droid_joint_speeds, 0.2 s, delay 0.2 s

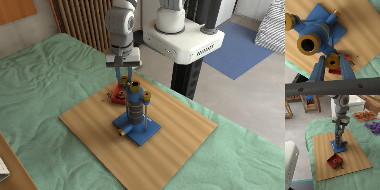R joints -28 28 108 0 44 -28, 509 235 1034, 0 0 -100, 82 -57 0, 28. Torso joints 591. Camera 814 734 1538, -43 -56 -71, -79 61 0

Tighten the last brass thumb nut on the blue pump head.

[-0.01, 0.01, -0.02, -0.01, 0.04, 1.98, 1.00, 0.000]
